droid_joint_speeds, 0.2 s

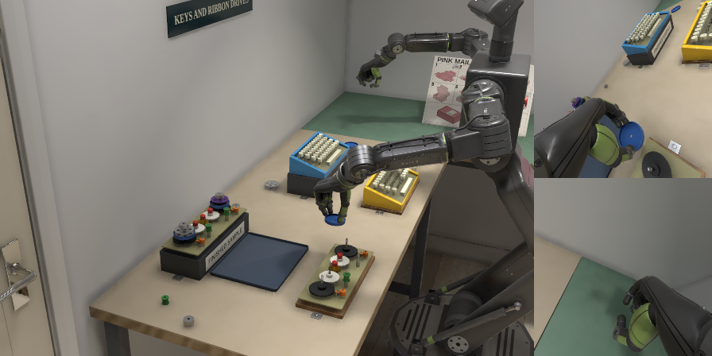R joints 106 75 -107 97 67 -60 47, 522 -457 999, 0 0 -100, 94 -33 0, 9, tips 17 30 106, 18 65 108, 6 43 74, -10 40 66, -22 39 59. L joints 69 102 -84 86 131 -55 -64, 348 560 941, 1 -2 -100, -84 54 -2, 36, tips 14 -20 124, 24 -71 125, 6 -73 125, -10 -43 55, -22 -42 51. Torso joints 424. Base. Camera -46 1935 1687, 36 -84 -41, -92 -39 0

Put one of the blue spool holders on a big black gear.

[0.00, 0.00, 0.00, 0.00, 0.00, 0.00, 0.00, 0.90, 0.000, 0.000, 0.000, 0.000, 0.000, 0.000, 0.000, 0.000, 0.000, 0.000, 0.000, 0.000, 0.000, 0.000, 0.000, 0.04, 0.25, -0.22, -0.18, 0.36, -0.20, -0.63, 0.78, 0.000, 0.000, 0.000, 0.000, 0.000, 0.000, 0.000, 0.000, 0.000, 0.000, 0.000, 0.000, 0.000, 0.000, 0.000, 0.000, 0.000, 0.000, 0.00]
